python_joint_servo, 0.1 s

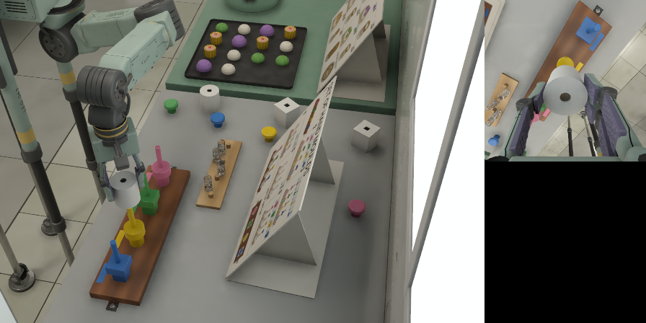R joints 15 113 84 74 69 101 -35, 554 -470 201, 0 1 -100, -84 -54 0, 52. Torso joints 606. Base. Camera 992 -1255 1081, -17 70 -69, 98 21 -2
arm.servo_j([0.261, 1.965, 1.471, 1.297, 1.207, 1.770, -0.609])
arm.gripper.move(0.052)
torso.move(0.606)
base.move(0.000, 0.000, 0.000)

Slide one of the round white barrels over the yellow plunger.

arm.servo_j([0.263, 1.958, 1.476, 1.300, 1.215, 1.758, -0.611])
arm.gripper.move(0.047)
